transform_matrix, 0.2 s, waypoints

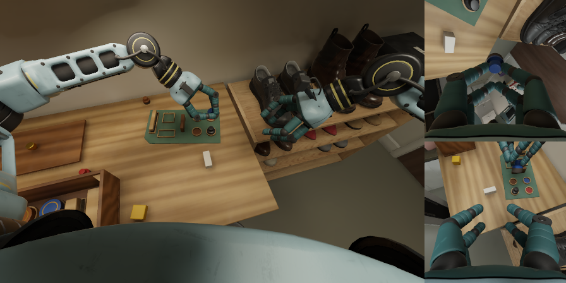R 383 -126 1001, -1 67 -74, 100 1 0, 38, tips 18 -27 131, 19 27 131, -19 27 131, -19 -26 131. L 433 31 980, -13 -70 -70, 67 -58 46, 14, tips 19 15 130, 19 -16 131, -19 -7 128, -19 6 128. Base. Camera 120 5 1354, 50 4 -87, 8 -100 0
right matrix: -0.003 1.000 -0.007 0.383 0.738 0.007 0.674 -0.126 0.674 -0.003 -0.738 1.001; gripper: 0.038; thumb: 0.018 -0.027 0.131; index: 0.019 0.027 0.131; middle: -0.019 0.027 0.131; ring: -0.019 -0.026 0.131
left matrix: 0.732 0.669 -0.133 0.433 0.406 -0.584 -0.703 0.031 -0.547 0.460 -0.699 0.980; gripper: 0.014; thumb: 0.019 0.015 0.130; index: 0.019 -0.016 0.131; middle: -0.019 -0.007 0.128; ring: -0.019 0.006 0.128
base: 0.000 0.000 0.000

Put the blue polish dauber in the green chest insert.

right matrix: -0.005 1.000 -0.003 0.366 0.956 0.005 0.292 -0.176 0.292 -0.001 -0.956 0.997; thumb: 0.018 -0.028 0.131; ring: -0.019 -0.027 0.131
left matrix: 0.774 0.621 -0.126 0.478 0.525 -0.740 -0.420 0.059 -0.354 0.259 -0.899 0.940; gripper: 0.000; thumb: 0.019 0.008 0.128; index: 0.019 -0.002 0.126; middle: -0.019 -0.004 0.126; ring: -0.019 0.003 0.126
